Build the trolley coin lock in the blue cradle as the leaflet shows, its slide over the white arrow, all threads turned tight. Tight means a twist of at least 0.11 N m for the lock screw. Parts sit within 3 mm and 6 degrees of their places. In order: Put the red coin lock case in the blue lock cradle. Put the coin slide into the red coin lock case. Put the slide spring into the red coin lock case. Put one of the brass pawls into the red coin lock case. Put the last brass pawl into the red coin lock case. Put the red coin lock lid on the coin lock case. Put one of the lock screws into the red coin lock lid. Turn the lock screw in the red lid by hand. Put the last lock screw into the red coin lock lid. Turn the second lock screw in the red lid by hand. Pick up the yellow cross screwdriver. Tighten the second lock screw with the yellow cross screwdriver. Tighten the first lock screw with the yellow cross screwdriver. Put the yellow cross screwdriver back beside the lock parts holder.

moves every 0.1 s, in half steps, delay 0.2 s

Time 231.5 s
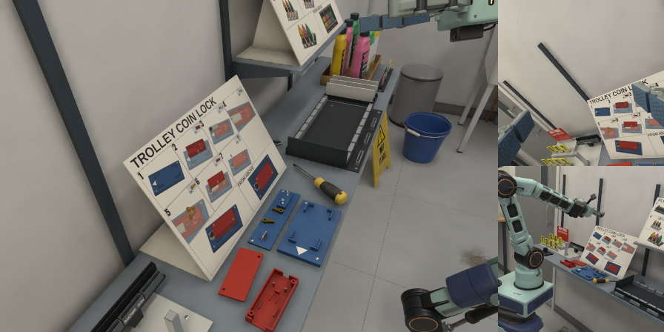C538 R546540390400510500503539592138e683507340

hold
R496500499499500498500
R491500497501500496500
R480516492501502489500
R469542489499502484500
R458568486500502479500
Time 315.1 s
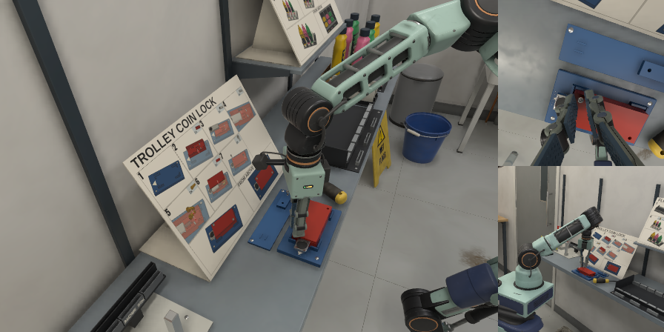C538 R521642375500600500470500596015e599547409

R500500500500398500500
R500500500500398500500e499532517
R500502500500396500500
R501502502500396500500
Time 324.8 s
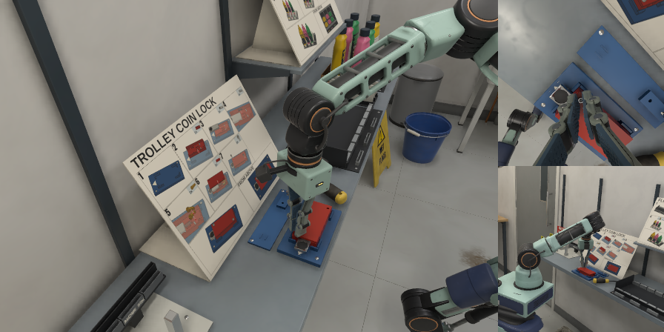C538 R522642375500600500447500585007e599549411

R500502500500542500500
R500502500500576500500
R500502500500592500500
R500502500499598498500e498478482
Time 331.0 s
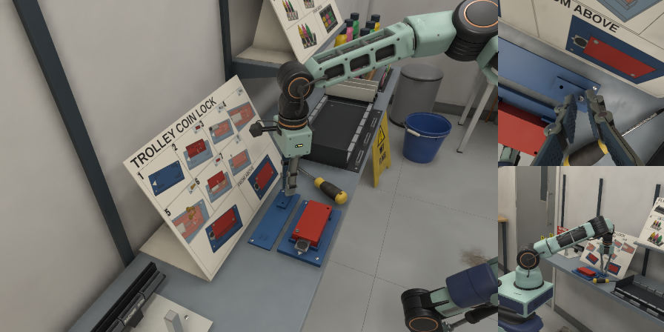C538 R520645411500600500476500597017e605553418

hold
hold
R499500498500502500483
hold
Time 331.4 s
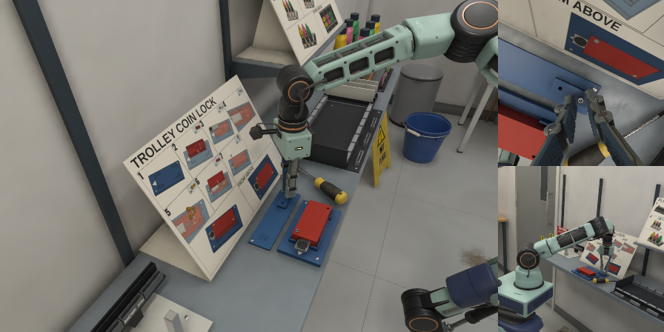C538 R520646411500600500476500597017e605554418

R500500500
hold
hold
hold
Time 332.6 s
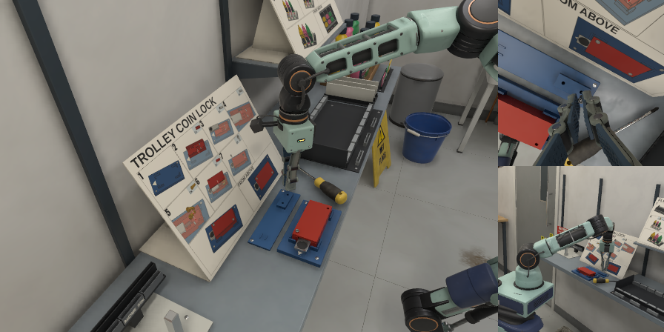C538 R521639411499600500468500595008e608549418

R553486456499468498500
R554496453499466498500
R554502451499468498500
R549508457499470498500
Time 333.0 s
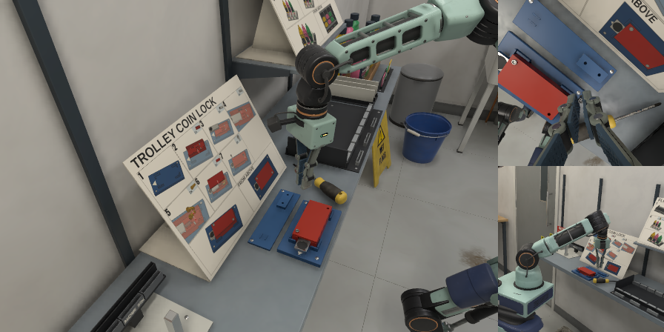C538 R531633402499600500447499585008e617543419

R538510467499476498500
R523514480499484498500
R511516488497488499500
R504512494
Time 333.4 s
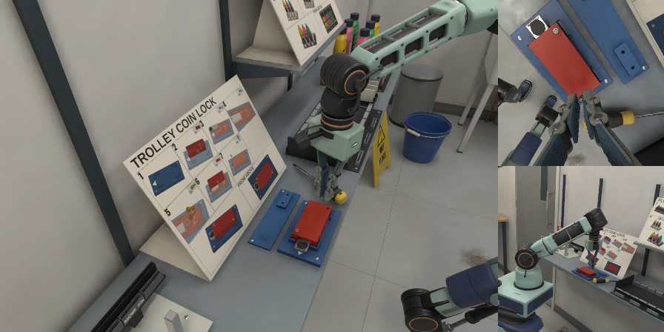C538 R541635394499600501431499572008e622541419

hold
hold
hold
R501508502
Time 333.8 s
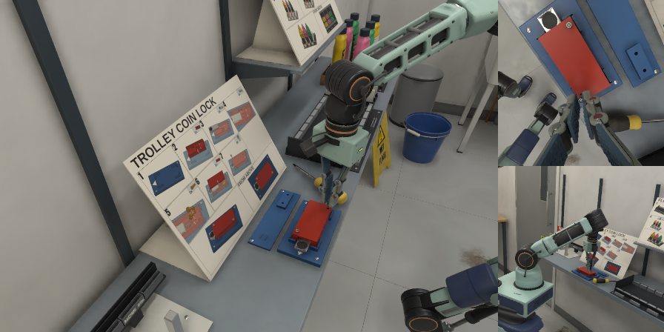C538 R542637392500600500428500569008e622542420

R499514503499500498500
R498516501
R500514500
R500508500
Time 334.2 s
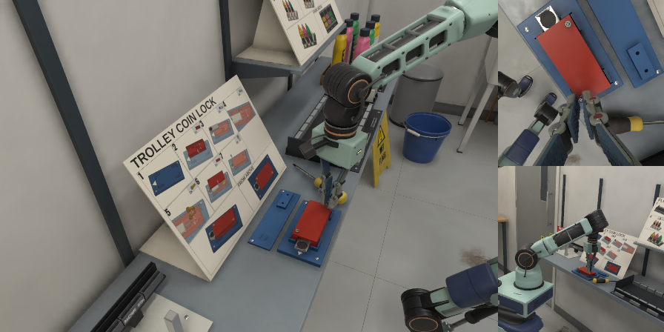C538 R542639393501600499428501569008e621544420

R500502500
hold
hold
R500506500
R500510500500508500500
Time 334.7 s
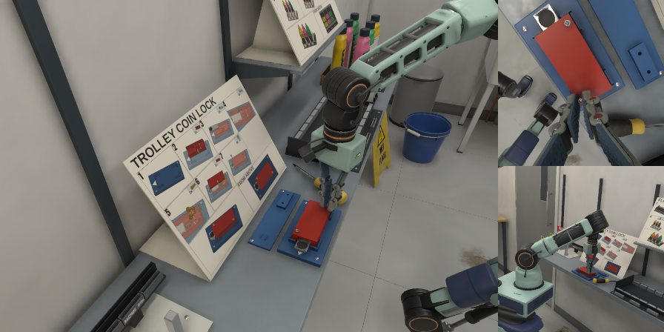C538 R542640393501600499428501569008e621544420

R500508500500542500500e498494494
R500502500500578500500e498480486
R500500500500596500500
R500500500500600500500
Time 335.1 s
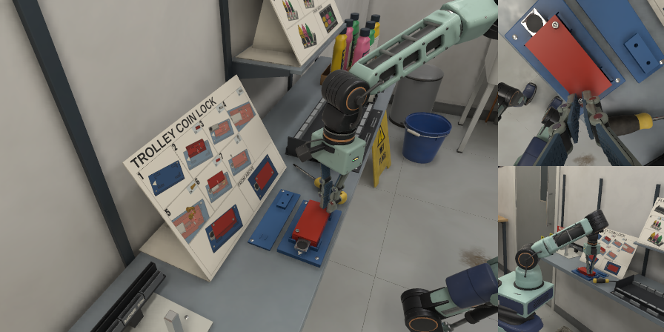C538 R542642393501600499452501588008e620542419

R500500500502600499500
R500500500502600499500
R501500502502600499500e493472473
R501500502499600498500
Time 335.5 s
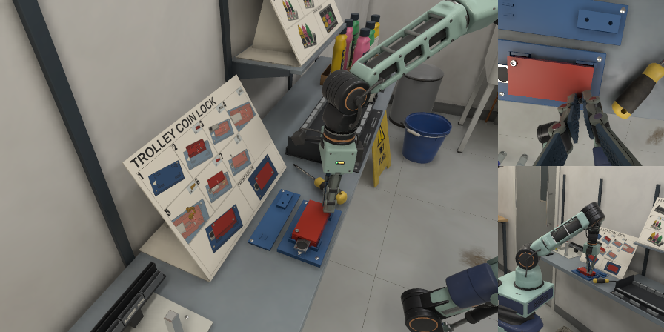C538 R542642393500600499526501597008e619534412

R501498502499600498500
R501498502502600499500
R501500502502600499500
R501498502502600499500
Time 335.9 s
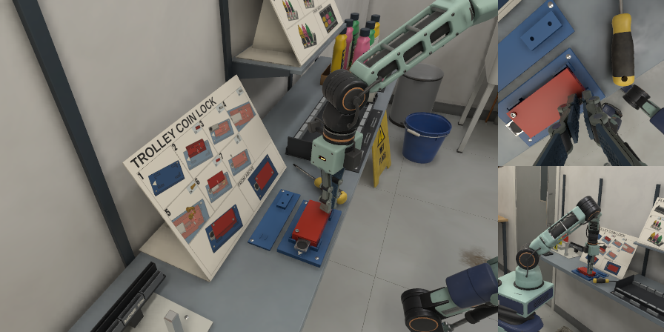C538 R542642393500600499585500552008e617529406

R501498502501598497500
R501498502501598497500
R501500502502598499500
R501500502502600499500e493486471
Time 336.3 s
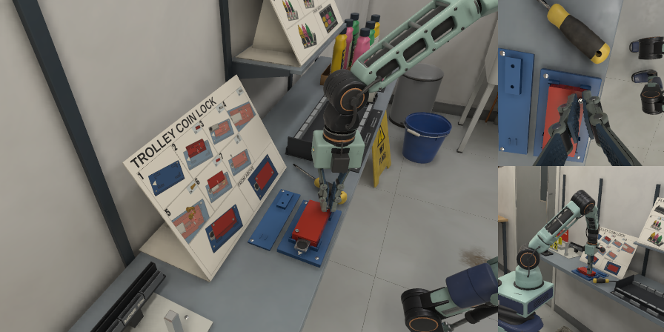C538 R542642392501600499598499479008e615523398

R503500501500598500500
R503498501499600498500
R503498501499598498500
R501500502502592499500
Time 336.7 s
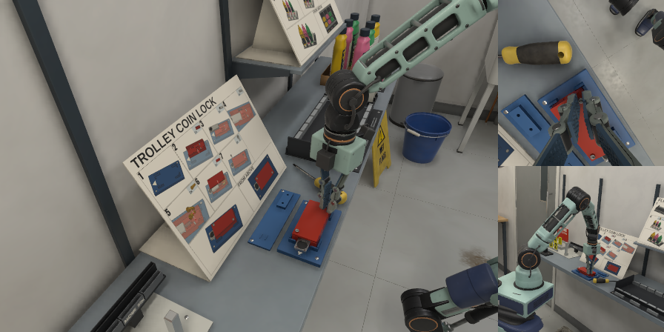C538 R542642392500600499556499417008e613520391

R501500502502558499500
R501498502500522500500
hold
hold
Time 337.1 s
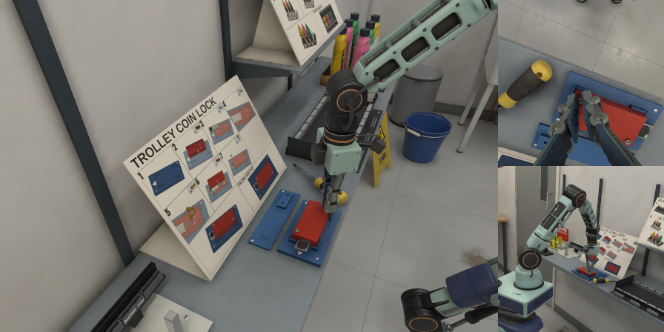C538 R542642392500600499515499401008e611519387

hold
R501498502500500500510
R501498502500500500507
hold
R501500502500498500500
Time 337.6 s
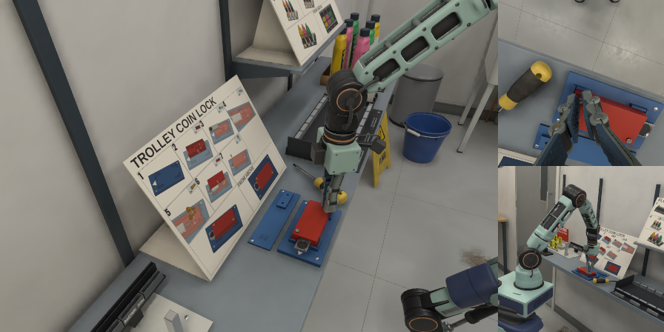C538 R542642393500600499514499401011e611519387

R500500500500474500500
R499500498500432500500
R501500497500404500500
R502500499500396500500
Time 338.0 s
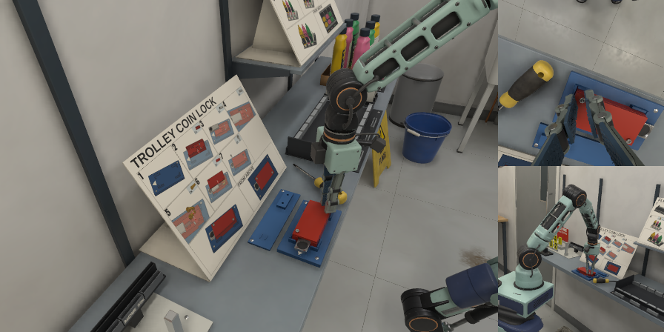C538 R542642393500600499529499404015e612519389

R500498500500392500500e513516540
R500500500500392500500
R498502501500396500500
R499500498500396500500
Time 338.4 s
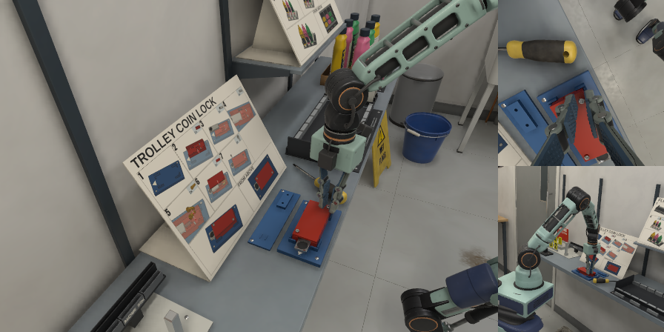C538 R542642393501600499589499454015e614523397

R500500500499394503500
R500500500499396503500e515528539
R500500500500396500500
R500500500500396500500
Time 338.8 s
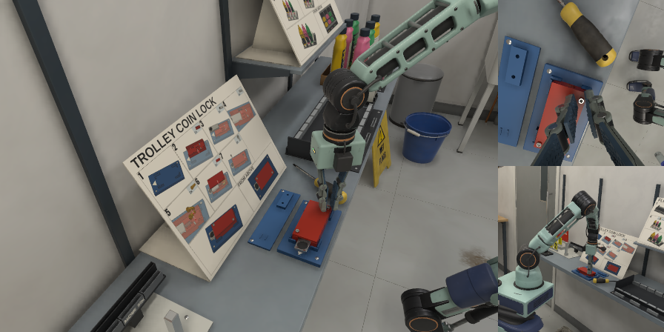C538 R542642393500600499595500532015e617528405

R500500500500396500500
R500502500500396500500
R499502498500394500500e508536537
R500500500501394502500
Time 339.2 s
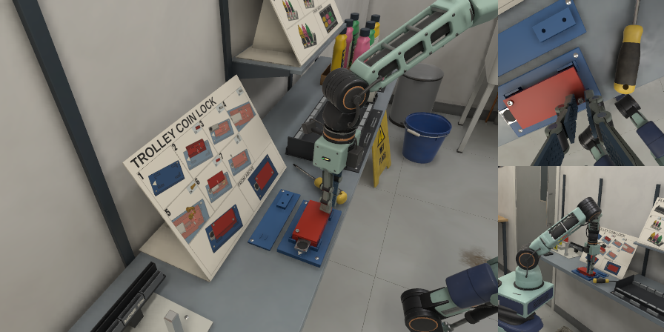C538 R542642393501600499543500590015e619534412

R500500500499396503500
R502500499500396500500
R500502500500396500500
R500502500500394500500e502540527
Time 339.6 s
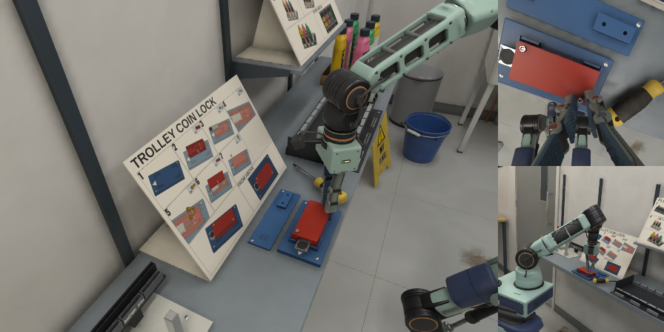C538 R542642393500600499465501594015e621541419

R500500500500396500500
R500500500500396500500
R500500500500396500500
R500500500500396500500e500540521
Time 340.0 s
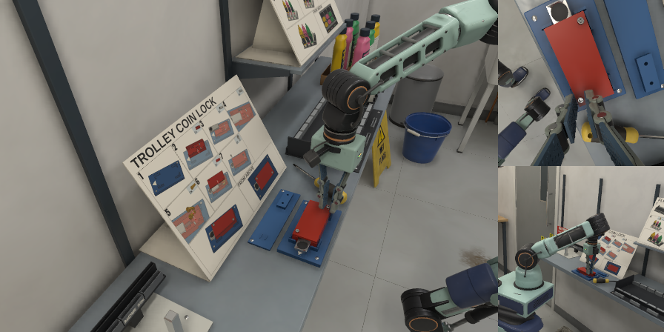C538 R542642393501600499408501539015e621549424

R500500500500396500500
R500502500498394501500
R499500498498394501500
R500500500500392500500
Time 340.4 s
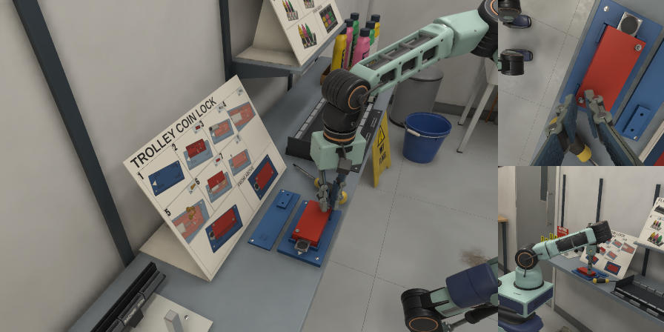C538 R542642393501600499408500461015e622557428

R500500500501396502500e497530509
R499502498501396502500
R499502498500394500500
R500502500500392500500e496528508
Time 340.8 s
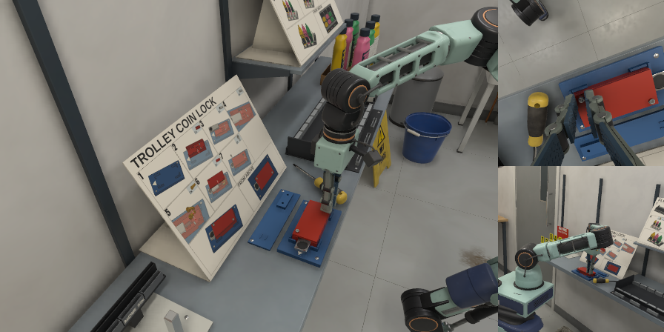C538 R542641393500600499464499407015e622563430

R498502501500418500500
R500500500500464500500
R499500498500490500500
hold
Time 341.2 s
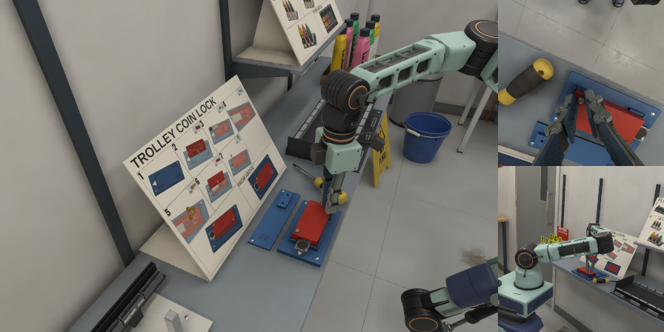C538 R541642393501600499530499405015e621567431

hold
R501500502
R503498501500502500485
hold
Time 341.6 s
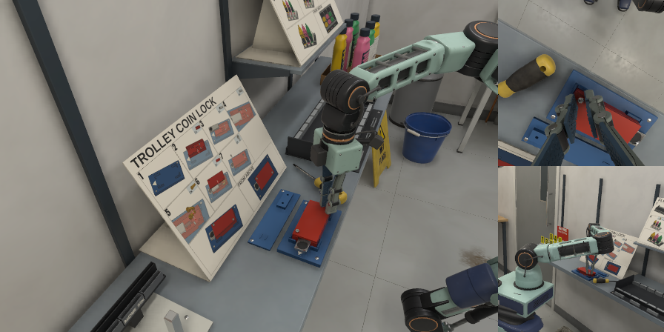C538 R541642393501600499532499405015e621567431

R500500500
hold
hold
hold
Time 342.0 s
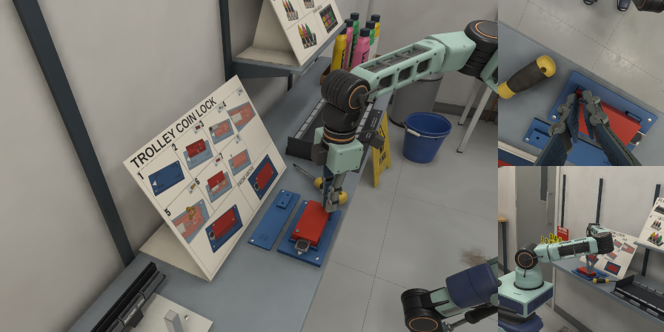C538 R542642393501600499531499405008e621567431

R500500500500506500500
R500500500502544499500
R500500500502586499500e501482496
R500500500500602500500
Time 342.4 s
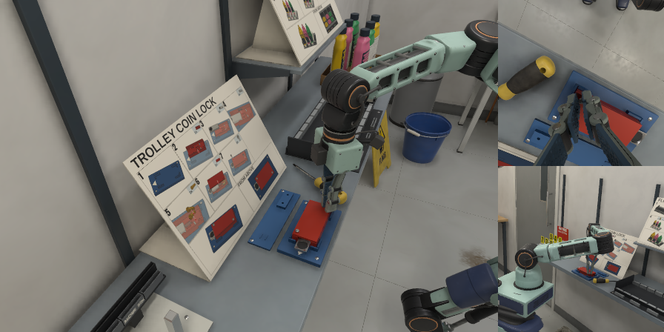C538 R542642393501600499517499402007e621566431

R501500502500604500500
R501500502499608498500e501472489
R501500502499608498500
R501500502502606499500e501472489
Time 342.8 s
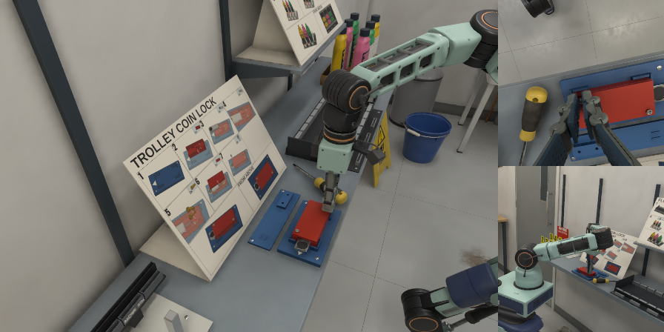C538 R542642393500600499442499418007e622561429

R501500502502606499500
R501500502501608497500
R501500504501606497500
R501500504501608497500e499468484
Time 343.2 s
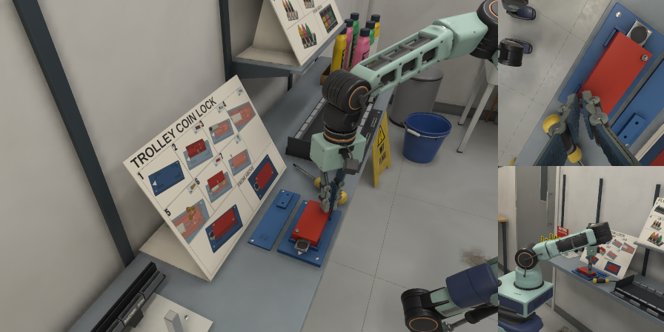C538 R542642393500600499401500485007e621554426

R503500503502606499500
R503500503502606499500
R503500503501608497500
R503500503501606497500e495468478
